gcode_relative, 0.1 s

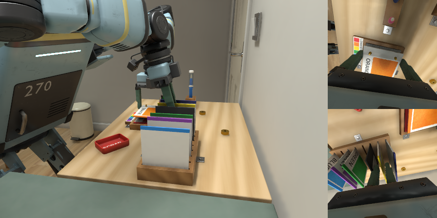R 533 24 121, 25 7 -97, -21 98 2, 17. L 397 186 53, 0 -1 -100, 98 21 0, 103. Base. Camera 755 -526 320, -39 86 -33, 91 40 -2

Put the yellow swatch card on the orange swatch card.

T1 G91 G1 X0.0 Y0.0 Z0.0 A0.0 B0.0 C0.0 S2.7
T2 G91 G1 X-0.1 Y0.1 Z-3.9 A0.0 B0.0 C0.0 S93.5
